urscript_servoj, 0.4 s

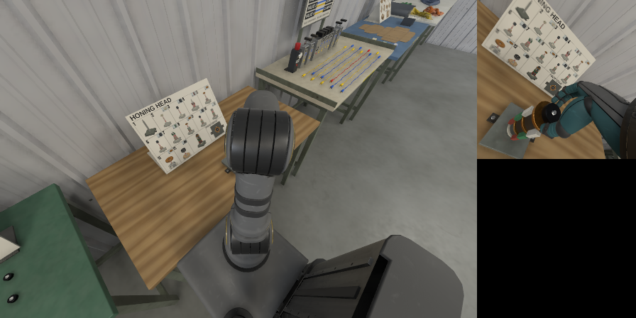R joints 45 3 -8 120 44 36 -73, 361 -268 205, -1 1 -100, 98 -19 -1, 43, tips 13 11 104, 20 66 105, 6 67 106. Torso joints 536. Base. Camera -9 105 721, 42 -43 -79, -72 -70 0
servoj([0.7809, 0.0580, -0.1468, 2.0965, 0.7599, 0.6299, -1.2741])
rq_move(120)
set_thumb([0.013, 0.011, 0.104])
set_index([0.020, 0.066, 0.105])
set_middle([0.006, 0.067, 0.106])
set_torso([0.536])
set_base([0.000, 0.000, 0.0000])

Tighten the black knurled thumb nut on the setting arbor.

servoj([0.9528, 0.4119, -0.0238, 1.6283, 0.6550, 1.3316, -2.0422])
rq_move(118)
set_index([0.020, 0.067, 0.105])
